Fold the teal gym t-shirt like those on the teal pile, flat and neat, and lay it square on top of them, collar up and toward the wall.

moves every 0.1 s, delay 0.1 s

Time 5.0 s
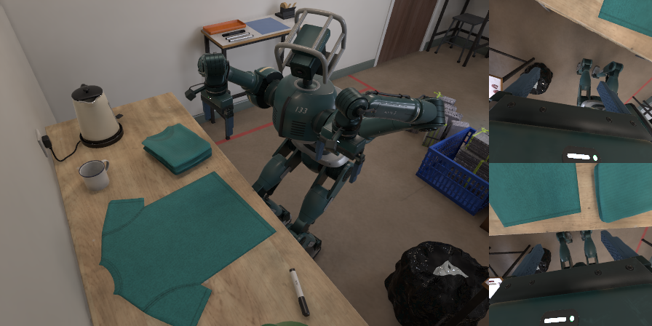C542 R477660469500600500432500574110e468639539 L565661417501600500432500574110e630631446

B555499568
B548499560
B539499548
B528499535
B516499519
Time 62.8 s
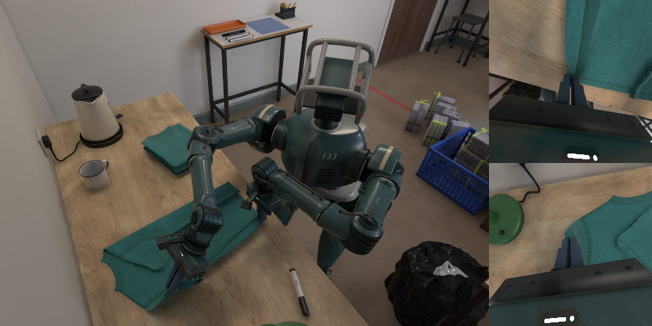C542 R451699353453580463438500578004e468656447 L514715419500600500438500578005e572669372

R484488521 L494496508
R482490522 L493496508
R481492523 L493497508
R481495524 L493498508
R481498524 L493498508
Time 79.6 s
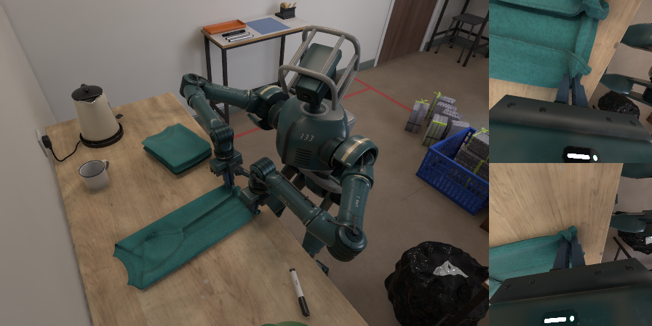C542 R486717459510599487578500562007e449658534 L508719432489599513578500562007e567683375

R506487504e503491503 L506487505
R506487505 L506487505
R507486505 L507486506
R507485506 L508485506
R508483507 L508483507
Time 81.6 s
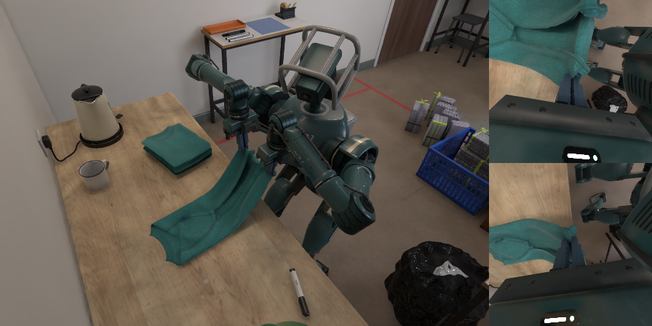C542 R499682469510599487578500562007e456641540 L520684442489599513578500562004e567659379

R502487502 L502488501
R501490501 L502490501
R501492500 L501492501
L500495501
R500498500
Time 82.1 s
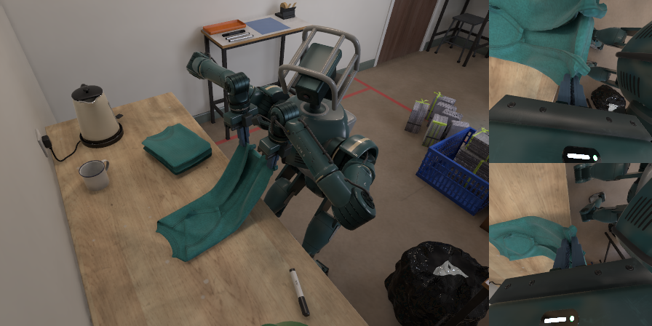C542 R500676470510599487578500562007e458639540 L521678443489599513578500562004e567656380

hold
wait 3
R497499498 L497499497e503498500
R494498495 L495497494e505495500
R492497493 L493496493e504494501
R491496492 L491496492e504494501
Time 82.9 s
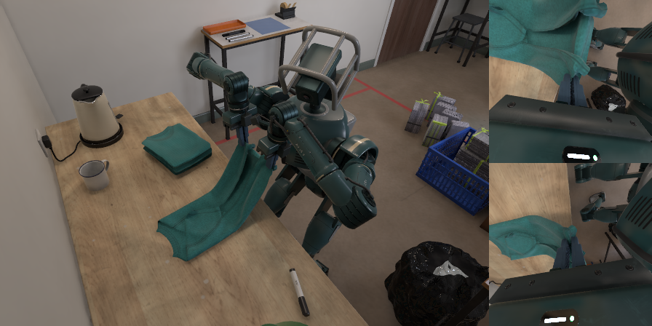C542 R499676469510599487578500562007e458639540 L520677442489599513578500562004e568655380

R490496491 L490496491
R489496491 L489496491
R488497490 L488496490
R487497489 L487497489e501496501
R486498488 L486498488e504492502
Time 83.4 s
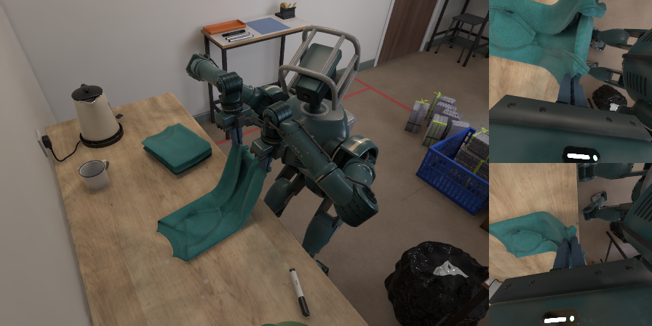C542 R493674464510599487578500562007e457640537 L515675437489599513578500562004e568653381

R485498488 L485498488e502494502
R483500487 L484499487e497500501
R483500486 L483500486e494502501
R482500485 L482500485e492502502
R481500485 L481500485e493502502
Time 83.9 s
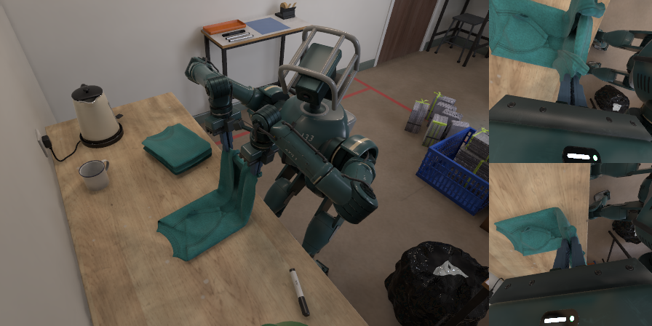C542 R485673458511599487578500562007e457641533 L507675430490599513578500562004e567652382

R480501485 L481500485e493501503
R480501485 L480500485e495497504
R481502485 L480501485e496493505
R481504485 L480503485e495496504
R480508485 L481508485e493502502
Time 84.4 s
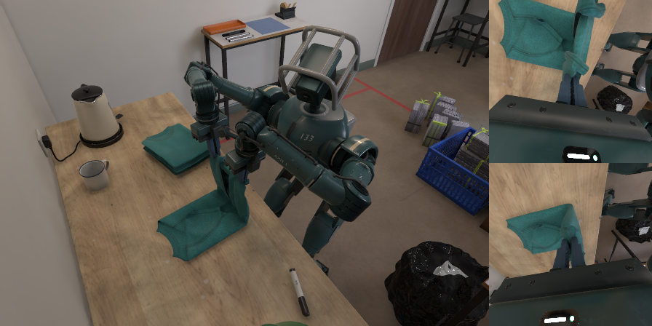C542 R475673450511599487578500562007e457642527 L497675423490599513578500562004e564651384

R480511484 L481511485e492506501
R481514484 L481514485e491507501
R482516485 L481516485e491508501
R481517486 L481518485
R481518486 L481518485
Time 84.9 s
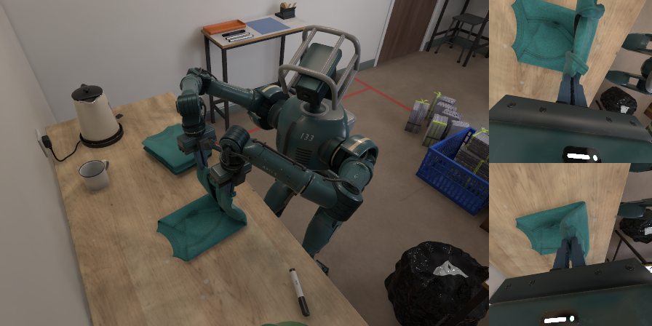C542 R466679442511599487578500562007e456646521 L487681415490599513579500562004e559653385

R483518486 L482517486
R483517486 L483517486
R483517487 L483517487
R484517487 L484517487
R485517488 L484517488
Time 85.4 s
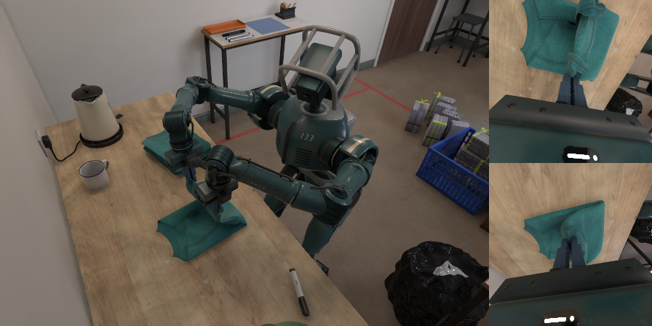C542 R456688435511599487578500562007e455651515 L477690407490599513579500562004e554658386

R485517488 L485517488
R485517489 L486517489
R487518490 L487517489
R488517490 L487517490
R488517491 L488517490e491504505
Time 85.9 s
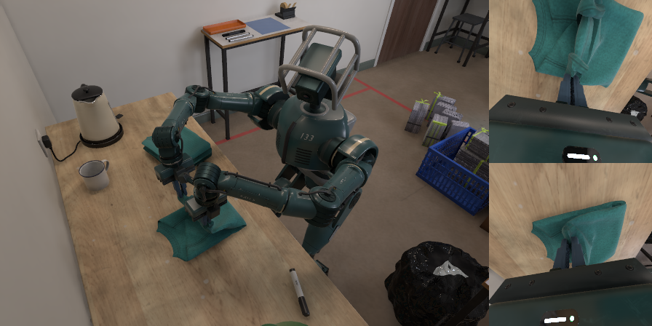C542 R449697429511599487578500562007e455657508 L470699401490599513579500562004e548663388

R489515491 L488516491
R489515492 L489514492
R490514492 L490514493
R491514493 L491514493
R492513493 L492513493
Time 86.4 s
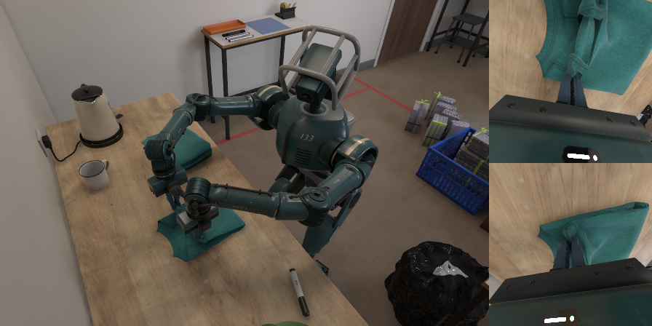C542 R443705424511599487578500562007e457662503 L464707397490599513579500562004e544666391

R493512494 L493512494
R493512495 L493511495
R494510496 L494511495
R495509496 L495510496
R496508496 L496508496
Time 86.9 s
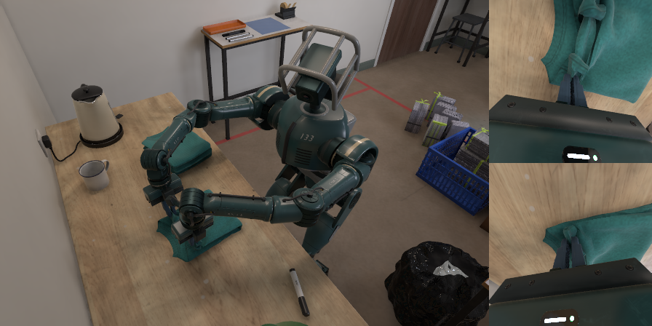C542 R439712421511599487578500562007e458665499 L460713394490599513579500562004e540670393

R497505497 L497504497
hold
hold
hold
R498500499500500501523 L498500499501500500526
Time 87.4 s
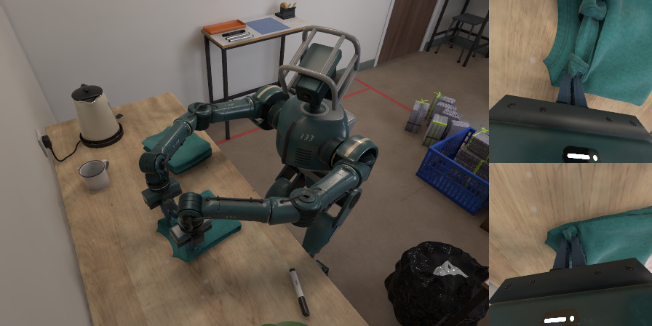C542 R438714420511599487578500562007e459667497 L459715393490599513579500562004e539671394

R496500497 L496501497
R494501495499500501500 L494501496500500501500
R493502495498500501500 L494501495498500502500
R493501495498500502500 L493501494498499503500
R493501494498500503500 L492502494497500503500
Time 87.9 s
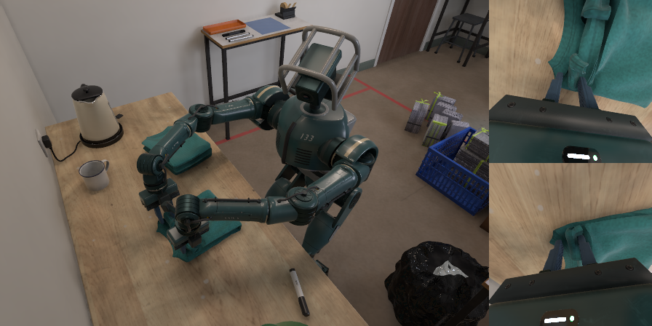C542 R435714418509599485579502562030e460667495 L457716391488599512579502562030e538671395

R492502493497500504500 L492502494497500503500
R491502493496500504500 L491501493497500504500
R490501493496500505500 L490501492497500505500
R490500492497500505500 L490500492496500505500
R490499492497500504500 L490499492496500504500
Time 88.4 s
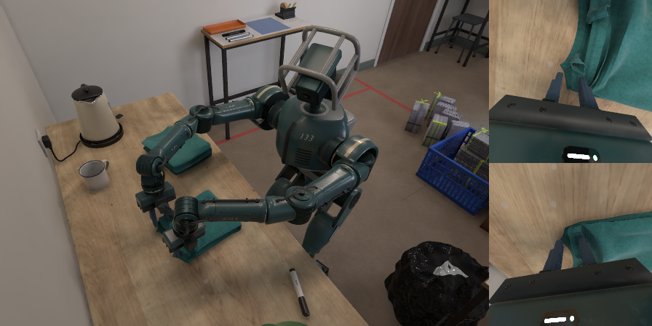C542 R431715415502598480578511562030e460668494 L452716388481598507578511561030e536672396

R490498492497500504500 L491497492496500504500
R492494494497500504500 L492494494497500504500
R494491495497500504500 L494491495498500504500
R497486498 L497487498
R500486500 L500485501499500501500
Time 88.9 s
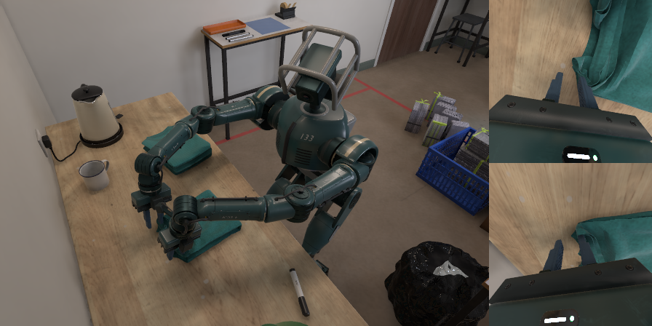C542 R427712412495597475577520561030e462667492 L448713384474597502577519561030e536671397

R501489500 L501489502
R501496500
hold
hold
hold
hold
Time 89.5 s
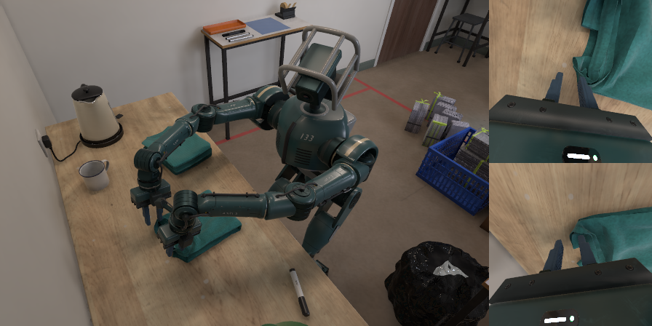C542 R427708412495597475577520561030e462666492 L448710385474597501577520560030e536669398

R502499501 L502499501501500500497
R505498502499500499496 L504498504
R508496504499500498500 L506496506502500500500
R511495505 L508495508502500500497
R513495506500500497500e495491513 L510495510502500500500
R516496506499499497496e493492514 L512496512503501500500
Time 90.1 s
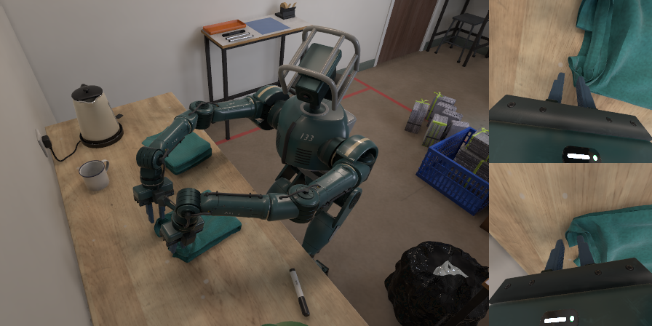C542 R430707413497597474577519561026e460664496 L451709387474596503577519561024e539669395

R517497507499499496500 L513497513504501500500
R518498508499499496497 L513499513504500500495
R518500508499500496500 L514500514504500500500
R519501508499500497500 L514501514503501499500
R519504508500500497500 L514504514503501499500
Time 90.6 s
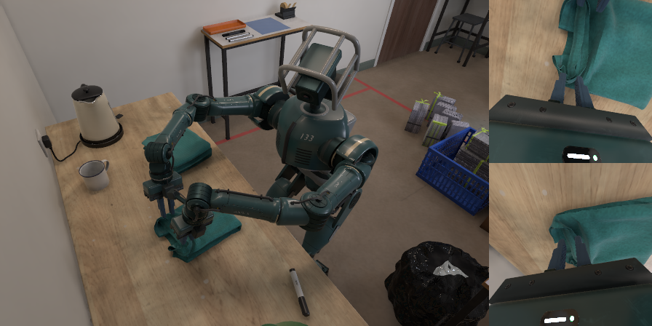C542 R439706417503596472578515561019e456662504 L457707394473596509577516562019e546669388

R518506508500499497496 L513506513503500500496e511500491
R516508507 L512508511502500500500e513502491
R514509506500500498500 L511508511502500500500e508503493
R513509505500500498500 L509510510502500499500
R510509505500500498500 L508509507502500499500
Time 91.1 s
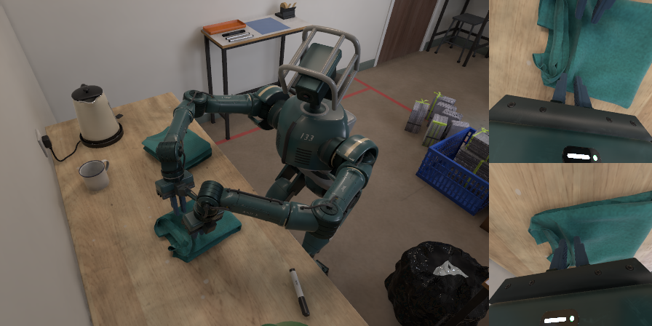C542 R448709421507596472578513561015e453662510 L464710400474596513578513562015e552671384

R508507503 L506507506
R506505502500500499500 L504505504
R503503501 L502503502
hold
hold
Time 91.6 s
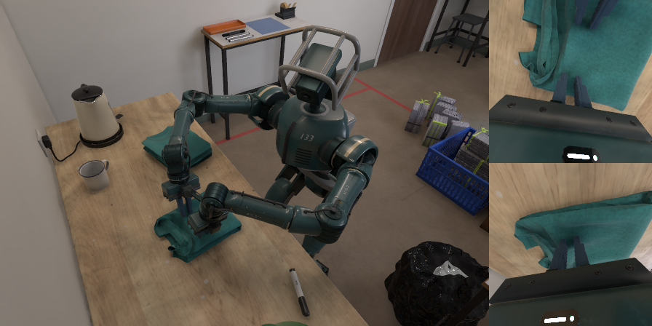C542 R451712422509596472578511561015e452663512 L467714403475596515578511562015e554672382

R500500500500500500497
R500500500500500500508
R500501500 L500501500
R500503500 L500503500
R500506500 L500506500
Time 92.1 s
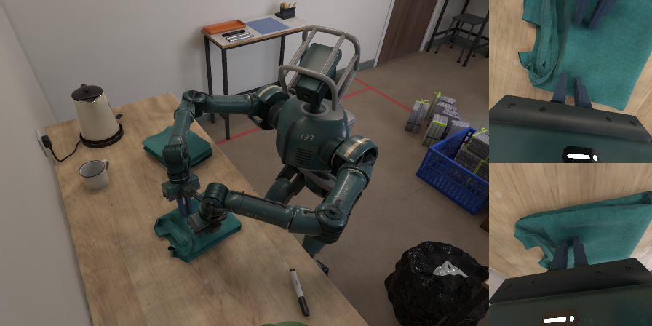C542 R451712422509595472578511561013e452663512 L467714403475596515578511562015e554672382

R500507500 L500507500
R500508500 L500508500
R500508501 L500507500500500500497
R500507501 L500506500500500500508
R500504500 L500505500
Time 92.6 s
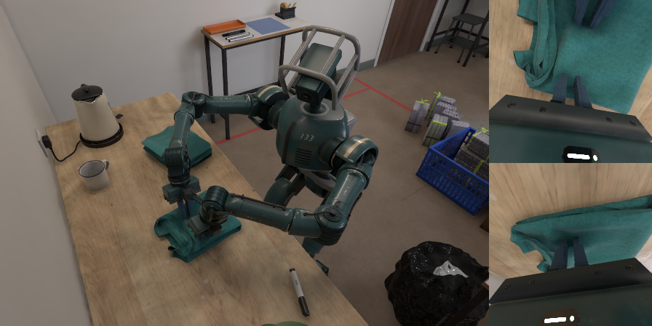C542 R452716422509595472578511561013e451665512 L467717403475596515578511562015e554674382

hold
hold
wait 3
L499502500
L499503500
hold
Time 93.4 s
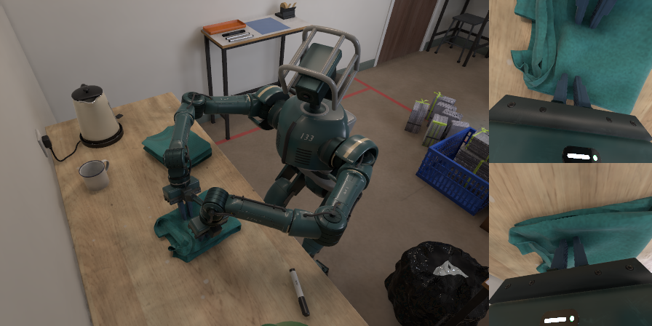C542 R452716422509595472578511561013e451665512 L467718403475596515578511562013e554675382

hold
hold
R498502499501500499509 L498502498501500499508
R496502498502500498517 L497502497502500499516
R496502497502500498500 L496502497502500498500
R497501497501500498515 L496502498502500498511
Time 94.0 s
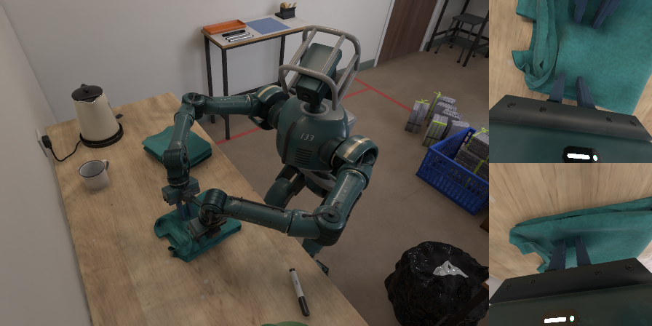C542 R451717422510596473578509561023e452666511 L466719402475596516578510562026e554675382

R497501496501500498500 L496502497501500498500
R496502496501500498508 L497502497501501498509
R496502496501500499500 L496502497
R496501497501500499508 L496502497501500499508
R496501497 L496502497
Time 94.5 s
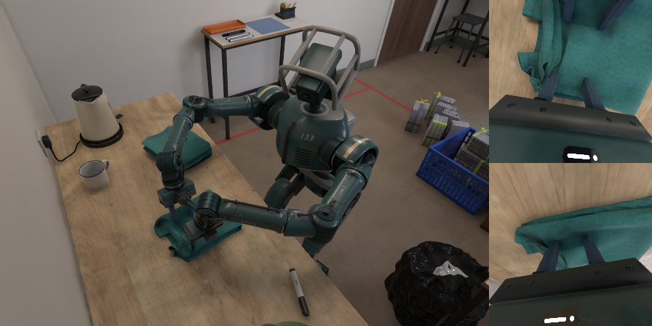C542 R449717420513596475579506562046e453667508 L464719401478596518579506562046e550675384

R496502497501500499508 L496502497500500499508
R496501496 L496502497500500499500
R496501496500500499509 L496502497501500499509
R496501496500500500500 L496502496
R496502496500500500508 L496502497500500500508
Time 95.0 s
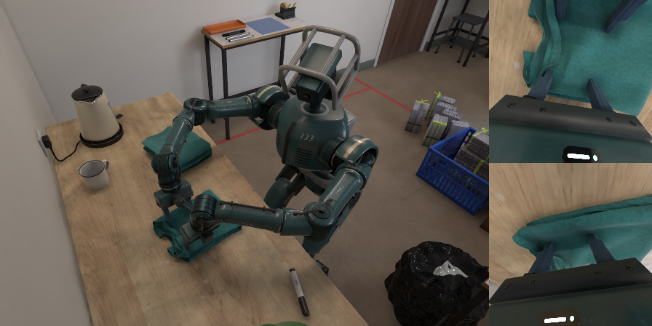C542 R447717419514596476579504562070e454667505 L462719399480596520578504562069e548675386

R496501497 L496502497
R496501497500500500508 L496502497500500500509
R496501496 L496502497
R496502496500499500509 L496502497500500499508
R496501496500500500500 L496502497
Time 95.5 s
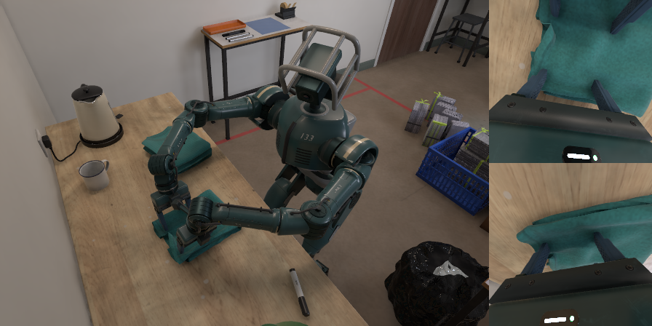C542 R445717417515596476579503562086e455668503 L460719398480596520578503562086e546676387

R496501497500500500508 L495502497500500500508
R496501497500500500500 L495501496
R496501496500500500508 L496502497500500500509
R495501496 L496502497
R496501497500500500500 L496502497
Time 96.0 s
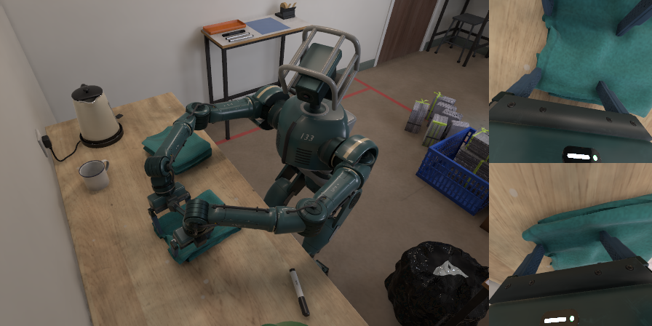C542 R443717416515596477578502562110e456669500 L458719396481596521578502562110e543676389

R497501498
hold
hold
hold
R499498499500502500500 L499498499
R499494499501504500500 L499495499
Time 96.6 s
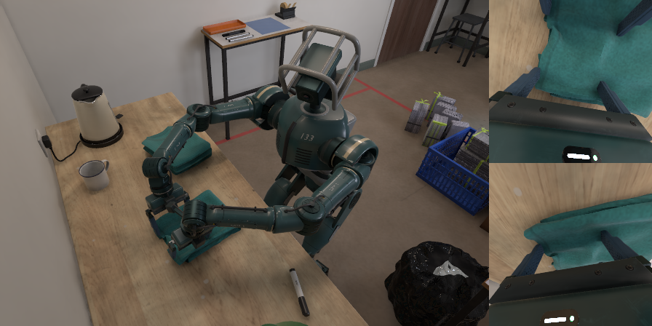C542 R442717415516596477578502562110e457669498 L457719396481596521578502562110e542676390

R500491499501505500500 L499492500
R500489499501506501500 L499490500
R500489500501507500500 L500488500
R500489500501507500500 L500487500
R499490500502509500500 L501487500
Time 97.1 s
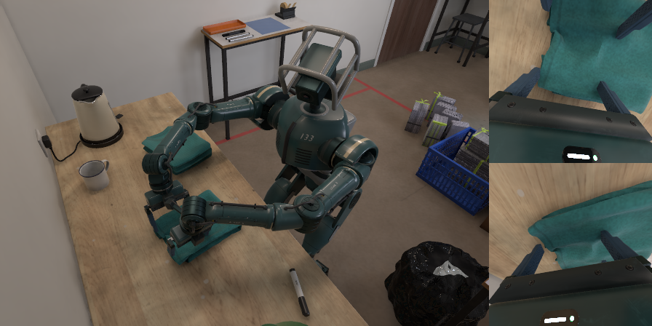C542 R442712415514596478584501554110e458667498 L457715395481596520578502562110e542674391

R500491500502512500500 L503487500499500500500e504491499
R501493501503515499500 L508486498499500501500e508488494
R503493502503516499500 L513484497498500501500e514490490
R506493502504517499500 L520483496498500501500e519492486
R507493503504518500500 L526482496498500501500
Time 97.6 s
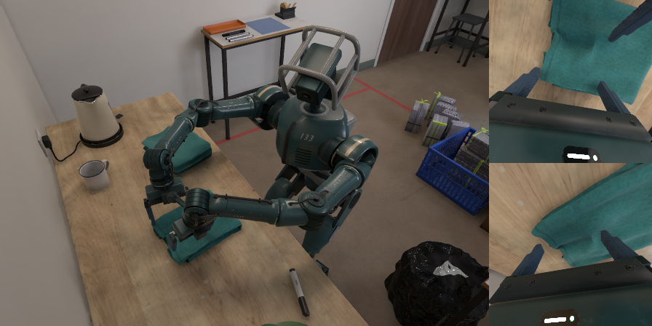C542 R442708415510597479594498534110e459663498 L460707395480596519578504562110e545669389

R508494503504519500500 L532483495498500501500
R509494503503520499500 L535483495498501501500
R510495503504520499500 L537486495498500501500
R509496503504520499500 L537488496499500501500
R510498503504520499500e504490499 L536491498499500501500
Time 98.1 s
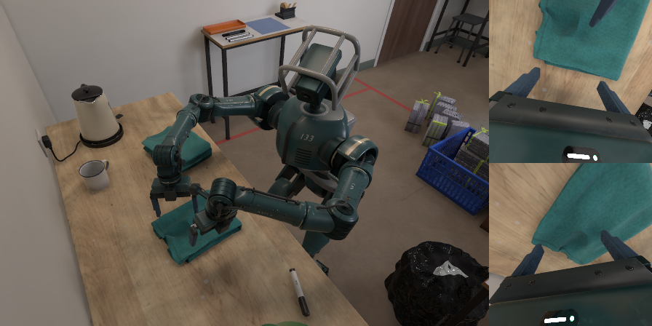C542 R446705417504598483600496500110e460659499 L476699392478596515578509562110e561666380

R509499503504519499500 L534493499
R508500502504518500500 L533495501
R508501501504518499500 L531497501
R508501500503517499500 L530497502e527498495
R509500500503517499500 L530497502
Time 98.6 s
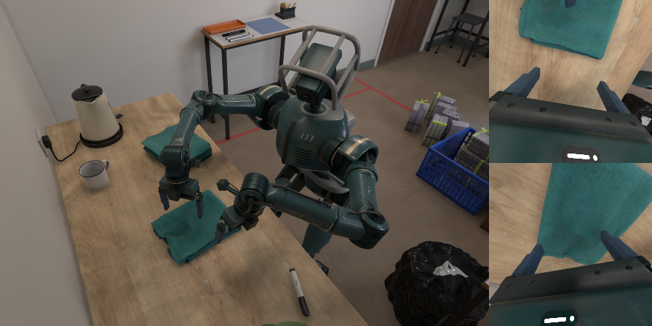C542 R451704418501599489594496466110e462655497 L494695392477596514578510562110e577667374

R508500500503516500500 L530498503
R508501499503515500500 L529499503
R508502498503514499500 L528498503
R508502498503513499500 L526498504
R507502499503513500500 L524499504
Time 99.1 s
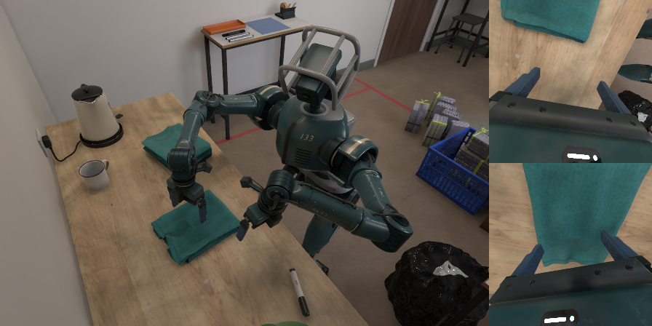C542 R455705417500600494581497441110e465654495 L509694394477596514578510562110e591668372

R506502499503512500500 L523500504
R505502499502510500500 L521499503499500500500
R505502498501509499500 L518500503
R505502499501508499500 L516500503
R504502499502507500500 L514500503
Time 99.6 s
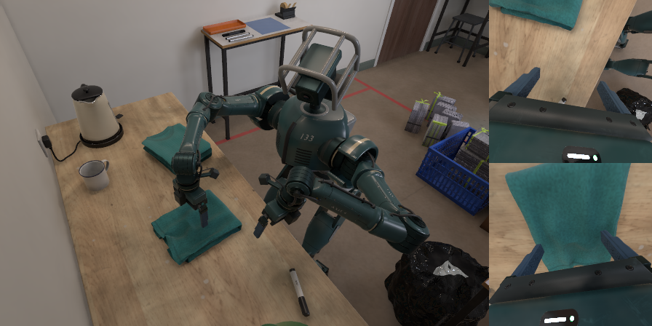C542 R459706417500600499567499426110e467654492 L520694395476596513578511562110e601669372

L508500502
hold
hold
hold
hold
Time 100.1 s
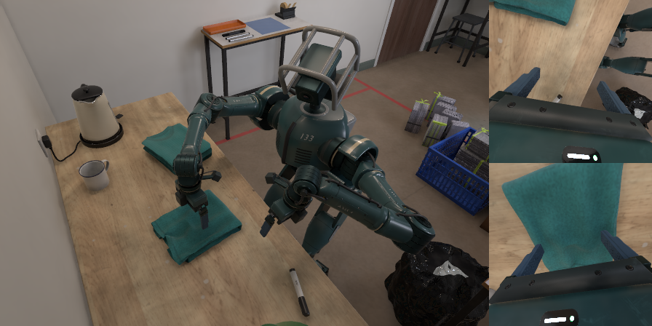C542 R460706416500600500562500422110e468654490 L524694396477596513578510562110e605670373

R499501499
R498503498 L500500500
R496507496
R495509495
R494512495
R495513495
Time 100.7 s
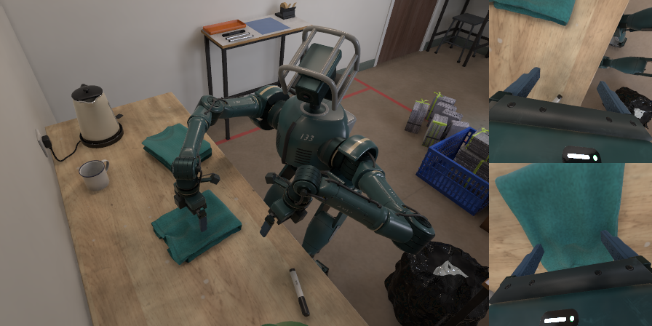C542 R458709415500600500562500422110e469656489 L524694396477596513578510562110e605670373

R495514496
R496514497
R497513498
R499512499
R499509499
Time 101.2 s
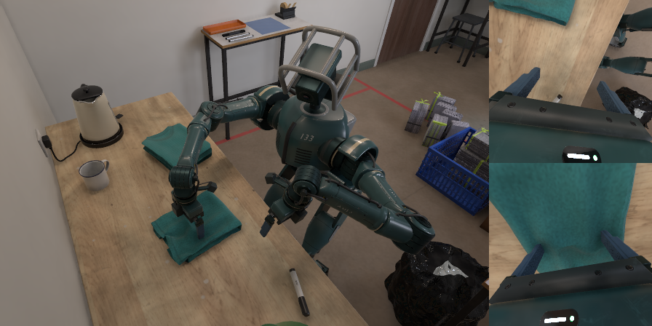C542 R456715413500600500562500422110e469660487 L524694396477596513578510562110e605670373

R499507499
hold
hold
hold
R500503500500497500500
R500503500500494500500
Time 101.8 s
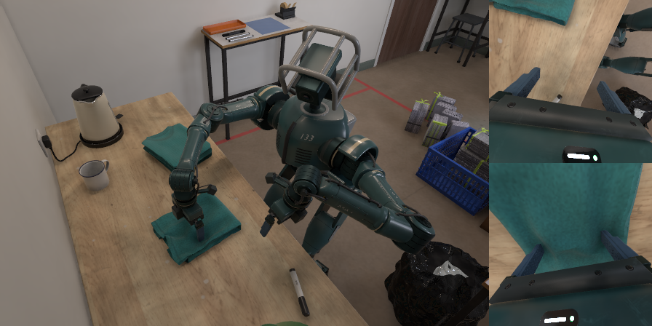C542 R456718413500600500562500422110e469661486 L524694396477596513578510562110e605670373

R500503500500492500500
R500503501500490500500
R501503501500488500500
R501503501501487500500
R501503501501486500500
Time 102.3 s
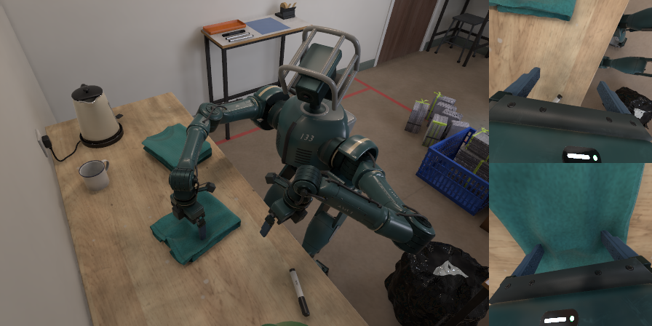C542 R456718413500600499573499431110e468662487 L524694396477596513578510562110e605670373

R502503502500484500500
R502503502500483500500
R502503502501483500500
R502503502501482500500
R502503503500482500500
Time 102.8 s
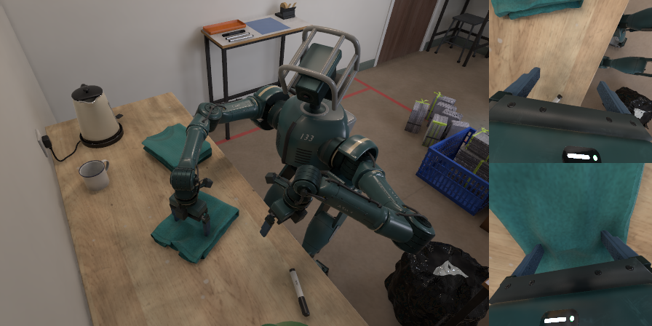C542 R456718414500600500588500453110e467662488 L524694396477596513578510562110e605670373

R502503503500481500500
R503503503500481500500e498497503
R503503503501481500500
R503503503501481500500
R503503503501482500500
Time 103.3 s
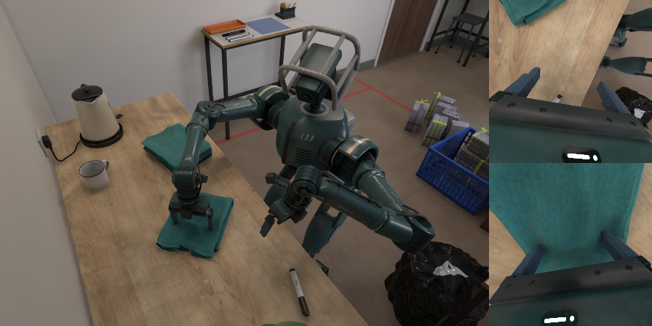C542 R458718415500600500599500483110e466661489 L524694396477596513578510562110e605670373

R502503503500483500500
R502503503500484500500
R503503503500485500500
R503503503501486500500
R502503503501486500500
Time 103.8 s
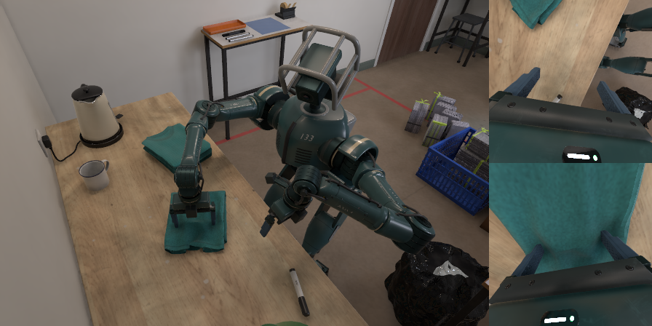C542 R459718416500600500599500512110e465661491 L524694396477596513578510562110e605670373

R502503503500488500500
R502503502500490500500
R501503501500494500500
hold
hold
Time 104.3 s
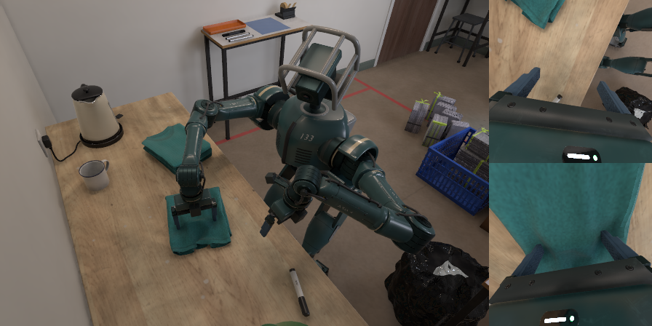C542 R460718417500600500596500529110e464661492 L524694396477596513578510562110e605670373

hold
R501502501501496500500
R501502502501493500500
R502503502500490500500
R502503502500490500500
R502502502500489500500
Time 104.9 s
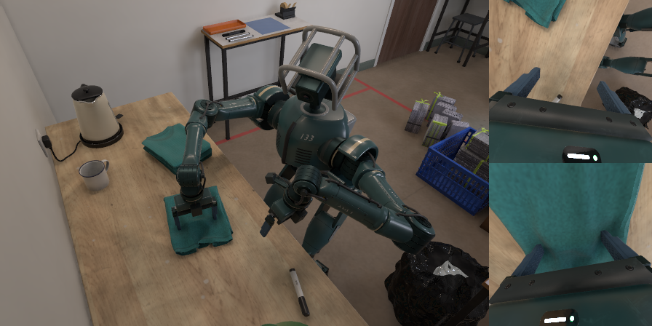C542 R460718418500600500593500537110e464661492 L524694396477596513578510562110e605670373

R502502502500488500500
R502503503500487500500
R503503503500486500500
R503502503500485500500
R503502504500484500500
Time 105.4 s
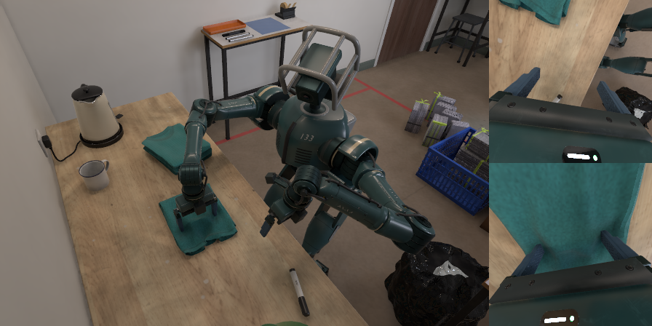C542 R461718419500600500583500555110e463661494 L524694396477596513578510562110e605670373

R503503504501484500500
R504503504501483500500
R505502504500482500500
R504502505500481500500
R504503505500481500500
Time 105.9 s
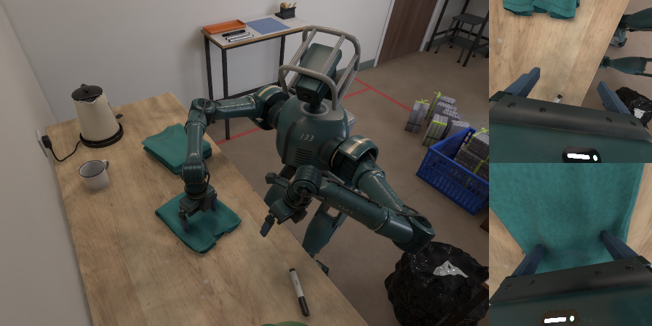C542 R463718420500600500564500576110e461661495 L524694396477596513578510562110e605670373

R505503505500481499500
R506502506500480499500
R505502506500480500500
R505502507500480500500
R506503507501480500500
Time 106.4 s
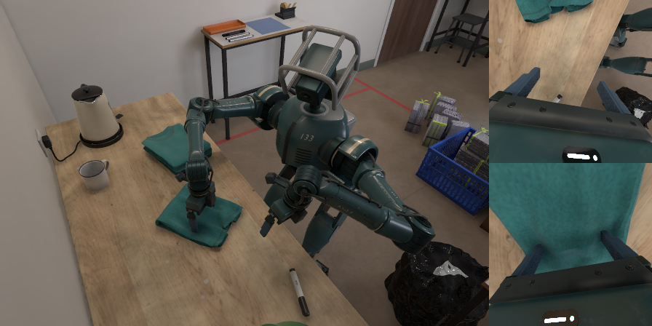C542 R465718423500600499536500593110e459662498 L524694396477596513578510562110e605670373

R506503507501480500500e498498505
R506502507500481500500
R506502507500482500500
R507502507500483500500
R507502508500484499500
